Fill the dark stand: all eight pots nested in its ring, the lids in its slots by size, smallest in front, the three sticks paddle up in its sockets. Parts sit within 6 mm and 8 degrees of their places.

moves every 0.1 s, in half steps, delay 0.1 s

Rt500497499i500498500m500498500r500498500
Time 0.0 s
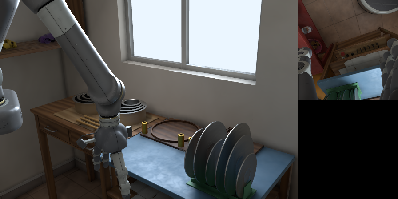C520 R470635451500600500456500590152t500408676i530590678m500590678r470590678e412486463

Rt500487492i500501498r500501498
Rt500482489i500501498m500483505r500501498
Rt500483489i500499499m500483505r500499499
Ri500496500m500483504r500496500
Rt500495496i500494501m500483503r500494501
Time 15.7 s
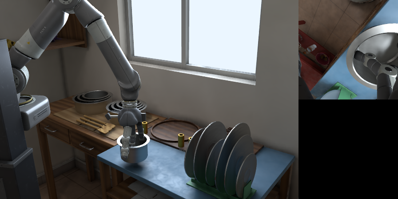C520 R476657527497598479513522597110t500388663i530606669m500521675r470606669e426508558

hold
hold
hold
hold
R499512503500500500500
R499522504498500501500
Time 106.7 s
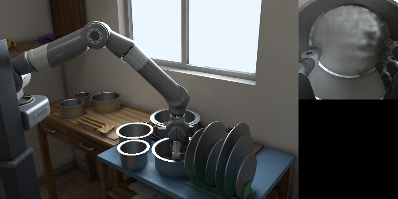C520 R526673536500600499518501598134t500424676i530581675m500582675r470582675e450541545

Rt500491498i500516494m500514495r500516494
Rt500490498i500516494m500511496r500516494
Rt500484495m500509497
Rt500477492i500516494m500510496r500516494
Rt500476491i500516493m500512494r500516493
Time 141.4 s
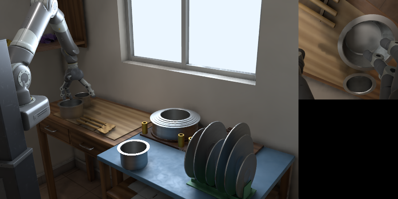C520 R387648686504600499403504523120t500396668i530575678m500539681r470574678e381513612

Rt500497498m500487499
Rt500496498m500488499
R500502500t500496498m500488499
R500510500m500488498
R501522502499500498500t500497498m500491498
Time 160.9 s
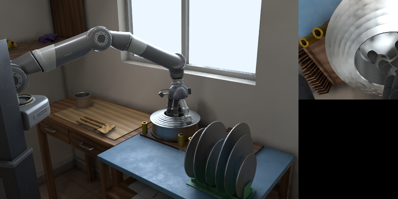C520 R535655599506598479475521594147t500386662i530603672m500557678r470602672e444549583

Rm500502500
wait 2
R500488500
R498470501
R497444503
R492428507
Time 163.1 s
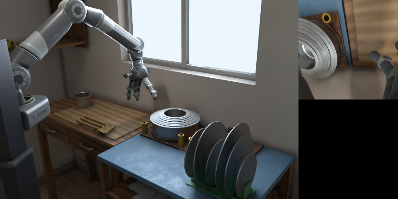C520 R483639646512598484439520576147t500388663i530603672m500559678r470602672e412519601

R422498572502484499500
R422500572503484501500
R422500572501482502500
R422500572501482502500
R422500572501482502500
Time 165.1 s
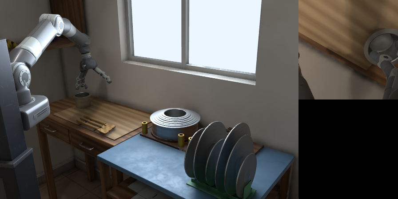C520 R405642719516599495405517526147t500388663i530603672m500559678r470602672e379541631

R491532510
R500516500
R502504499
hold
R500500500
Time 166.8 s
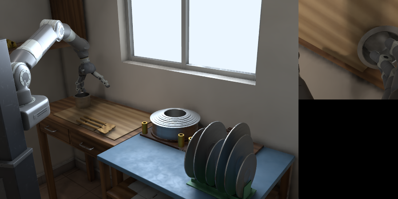C520 R403648721516599496405517526147t500388663i530581678m500559678r470582678e379544632

hold
R500502500t500501501r500498500
R500512500
R500526500499500498500
R502546499
R500558500
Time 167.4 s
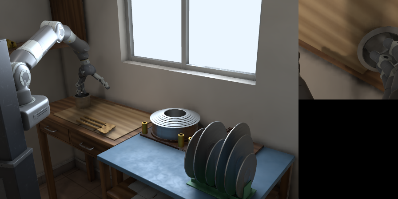C520 R403654721517598495405517526147t500389664i530581678m500559678r470580678e379547634

R500552500
R500534500
R500516500
R500504500
hold
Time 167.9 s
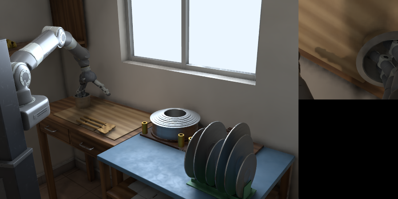C520 R403662721517598495405517526147t500389664i530581678m500559678r470580678e379552635

hold
Ri500500502m500490500r500499502
Ri500510497m500486500r500508498
Ri500516494m500484499r500516494
Ri500516494m500484498r500516494
Ri500516493m500485498r500516493
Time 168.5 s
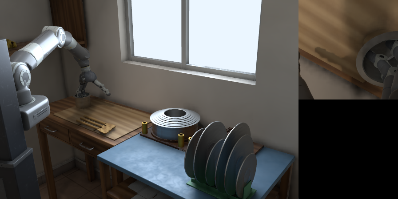C520 R403662721517598495405517526132t500389664i530592675m500544678r470591675e379552635

Ri500514493m500485497r500514493
Ri500515491m500485497r500515492
Ri500515491r500515492
Ri500515491r500515491
Rt500499500i500515491r500515491
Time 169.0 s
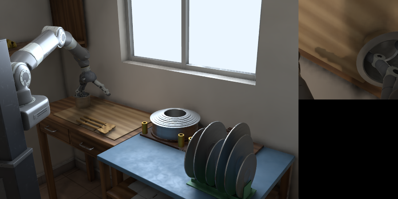C520 R403662721517598495405518526131t500389664i530602670m500543677r470600671e379552635

Rt500499499i500515491r500515491
Ri500515491r500515491
R500498500
R500486500
R500468500
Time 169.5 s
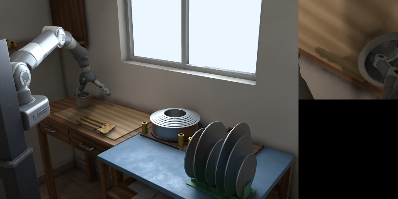C520 R403661721517598495405518526135t500388663i530606669m500547677r470604670e379551635

R500438500
R501412497
R506396494
R514396485
R526412472
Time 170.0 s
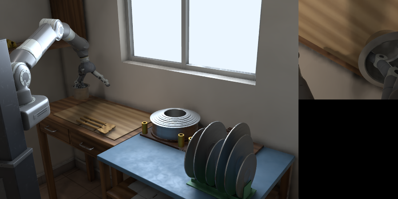C520 R404641720517598496405518526136t500388663i530606669m500547677r470604669e379537630

R535432462500502500500
R533458463500514500500
R528478471498526501500
R531490468498534501500
R542494457498536501500
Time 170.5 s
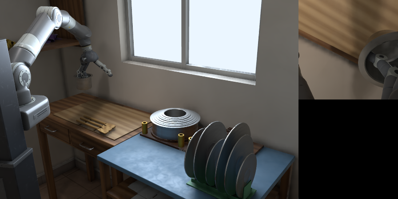C520 R412628711517598493409518538136t500388663i530606669m500547677r470604669e381527623

R554494443499538503500
R561496434499538503500
R568500429498536501500
R566498430498536501500
R566498430498538501500
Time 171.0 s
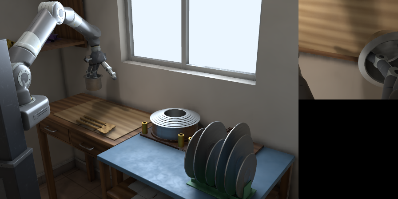C520 R428627694513598487428519567136t500388663i530606669m500547677r470604669e388521617

R568498429500538500500
R568500429501538502500
R566498430499536503500
R566498430498536501500
R566498430498538501500
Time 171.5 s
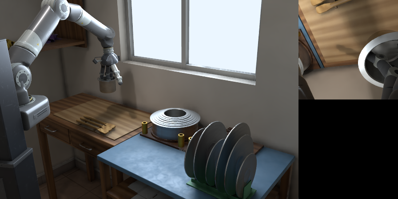C520 R447627674507598482457519588136t500388663i530606669m500547677r470604669e396517610

R566498428500538500500
R568498427500536500500
R566498430500536500500
R568500429500536500500
R568500429500538500500
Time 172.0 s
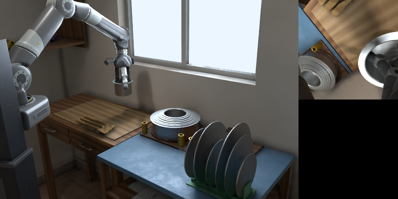C520 R465627655500598480491519598136t500388663i530606669m500547677r470604669e404516604

R568498427500538500500
R566498428500536500500
R566498430500536500500
R566498430500536500500
R568498427500538500500
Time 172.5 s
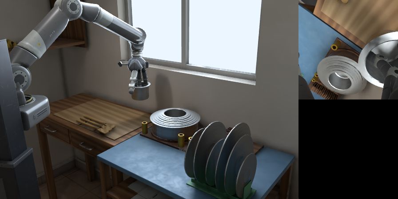C520 R483627635493598481525520595136t500388663i530606669m500547677r470604669e414518598

R568500427500538500500
R568498427499536498500
R566500430499536498500
R566498430499538498500
R560500436500536500500
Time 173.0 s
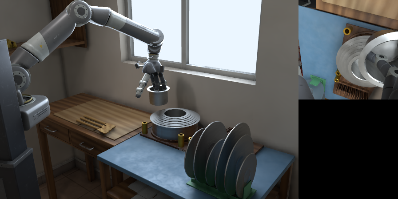C520 R503627614486598484560521577136t500388663i530606669m500547677r470604669e426525592

R551500446500532500500
R535502462502522499500
R524506472501514497500
R516512479499508498500
R512518487
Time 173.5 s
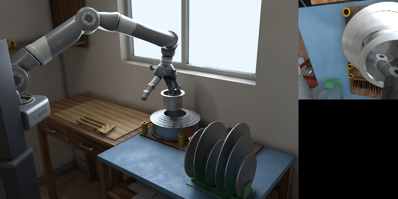C520 R513629603483598486574522563136t500388663i530607669m500547677r470604669e434532587

R509514495
hold
hold
hold
R497508499
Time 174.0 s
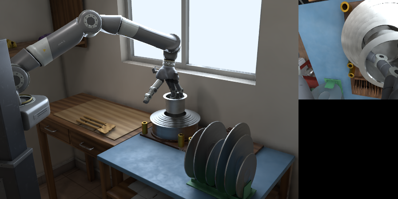C520 R514631602483598486574522563136t500388663i530607669m500547677r470604669e435533587

R497518499500500500500
R497532499
R500546500
R500558500
R500562500
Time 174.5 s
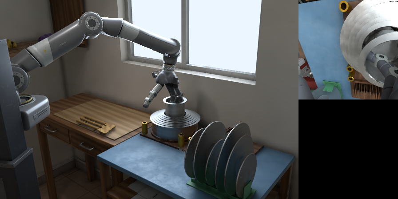C520 R514640602483597486574522563136t500388663i530607669m500547677r470604669e437538588

R500554500
R500544500
R500530500
R498520501
hold
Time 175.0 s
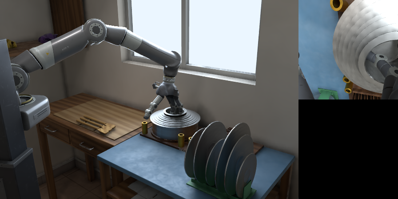C520 R514652602483597486574522563136t500388663i530607669m500547677r470604669e439543589

R500500500
hold
hold
Ri500492505m500512500r500491505
Ri500487507m500516500r500484507
Ri500489506m500516500r500486506
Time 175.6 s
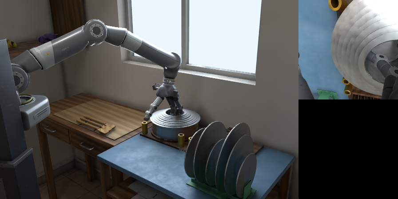C520 R514653602483598486574522563139t500388663i530604670m500550678r470601671e439543589

R500500500498500501500m500507499
Rm500498500r500498501
Rm500495501
hold
hold
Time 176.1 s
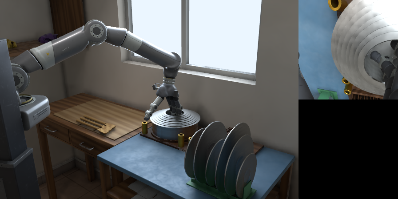C520 R514653602483597485574523563147t500388663i530595675m500559678r470590676e439544589

hold
R500486500t500503502m500499500
R500468500
R501440497t500503502
R502418493t500503502e483462495
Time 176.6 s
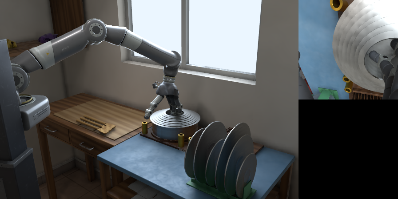C520 R514648602483597485574523563144t500390664i530595675m500557678r470590676e438540588

R502412482502500499500e480454490
R501416468503498497500
R500426445509496490500
R498436422516492484500t500501501
R495442408519492483500
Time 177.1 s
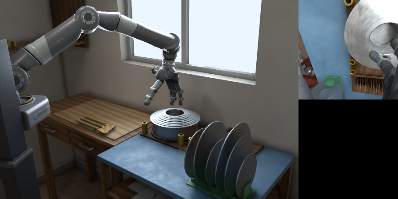C520 R514626593489599490574515566141t500392666i530595675m500557678r470590676e430521580

R496444406517492483500
R498448403517492481500
R498452403517490481500t500499500
R496456406516492484500
R498462416514496486500t500499499
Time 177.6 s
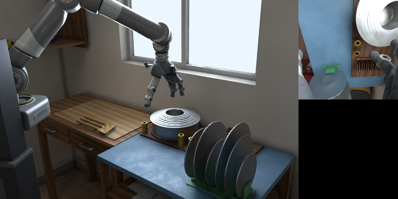C520 R514612567507600507568490573141t500392666i530595675m500557678r470590676e418502560

R498474439509510488500t500498498
R499484460503526490500
R498488471500534494500t500499500
R499488473498536494500t500501501
R499488468497536492500t500501501
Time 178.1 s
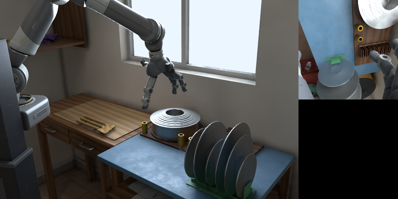C520 R514606553518598510578479559143t500390665i530595675m500557678r470590676e412497556

R498488471499536492500t500499499
R499488473499536492500t500499499
R498488471500536494500
R498488471500536494500
R498488469497536492500t500501500
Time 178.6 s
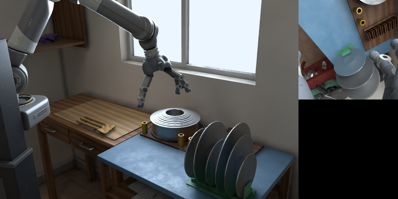C520 R514603545527596502592473528143t500390665i530595675m500557678r470590676e406494558

R498488471497536492500t500501501
R499490473499536492500t500501501
R500490470499536492500t500501501
R500490470498536494500t500500501
R499490473498536494500t500499500
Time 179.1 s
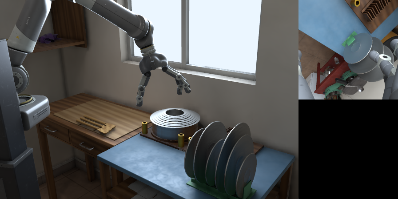C520 R514600536533594491594467496142t500391666i530595675m500557678r470590676e403493562

R501490472499536492500t500498499
R500490470499536492500t500497497
R498492471498536494500t500496497
R501492472498536494500t500498498
R501490472499536492500t500501500
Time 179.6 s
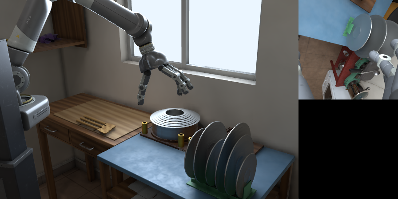C520 R513597528533592479585461464146t500387663i530595675m500557678r470590676e403495568

R500490470499536492500t500501500
R500492470497536492500t500502501
R501492472498534494500t500502502
R501492474498532494500t500503502
R500494477498526494500t500502501
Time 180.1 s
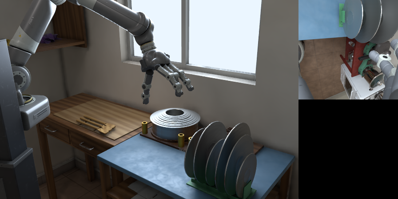C520 R514595520530589467565455439144t500389665i530595675m500557678r470590676e406499575

R500496483499520496500t500501500
R500496487501518496500t500501500
R500496487501518496500t500501501
R499498492499510498500t500502501
Rt500502501
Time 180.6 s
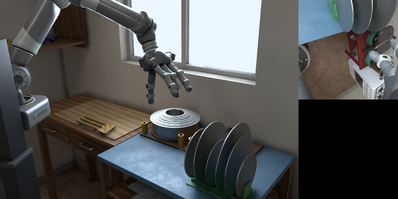C520 R514594515527588462550453427141t500392666i530595675m500557678r470590676e408501579

Rt500501501
Rt500501501
Rt500509506i500493503m500492500r500495502
Rt500511506i500492503r500492503
Rt500511506i500492503m500492500r500492503
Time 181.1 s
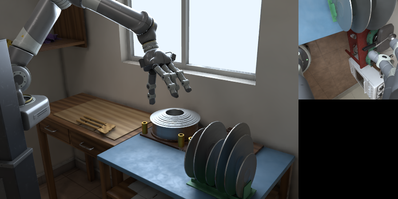C520 R514593515527588461550453428129t500399670i530590677m500551678r470586678e408501579

Rt500511506i500492503m500493500r500492503
Rt500511505i500492503r500492502
Rt500511505i500492503r500492502
Rt500511505i500492503r500492502
Rt500512504i500492502r500492502
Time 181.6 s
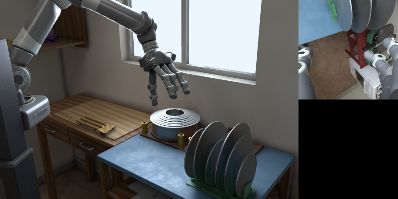C520 R514593515527588461550453428108t500414678i530579681m500545678r470574681e408501579

Rt500512504i500492502r500492502
Rt500513504r500492501
Rt500514503i500495501
Rt500515503r500496500
Rt500515502r500496500
